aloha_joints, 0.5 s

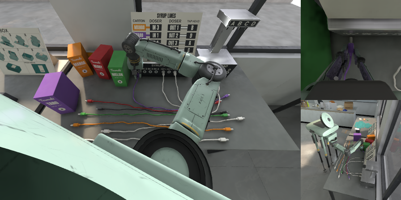R joints 15 91 -83 106 81 -91 67, 662 319 65, 20 8 -98, 39 -92 0, 15. Torso joints 614. Base. Head 24 57. Camera 220 29 550, 50 22 -84, 41 -91 0
[0.262, 1.594, -1.453, 1.843, 1.421, -1.595, 1.171, 0.12, 0.614, 0.000, 0.000, 0.000, 0.419, 0.993]

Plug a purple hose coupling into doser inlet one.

[0.247, 1.591, -1.454, 1.800, 1.415, -1.591, 1.143, 0.08, 0.614, 0.000, 0.000, 0.000, 0.421, 0.991]
